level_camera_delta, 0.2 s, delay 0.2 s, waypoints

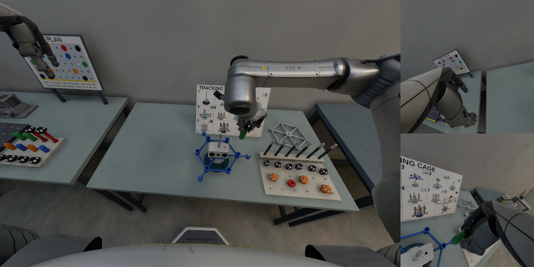R 180 415 371, 1 100 0, 82 -1 57, 16, tips 16 33 134, 26 65 135, 7 64 135, -11 46 61. L -403 176 383, 0 100 0, 47 0 -88, 35, tips 13 -16 134, 16 -87 136, 7 -47 80, -11 -43 71. Base. Camera 1487, 0 77 64, 100 0 0

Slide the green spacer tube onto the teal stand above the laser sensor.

R421478517500499500485t501513496i499495499m500494498r500499500 L500500500501501499499t500499501i500500500m500500500r500500500 B500501500
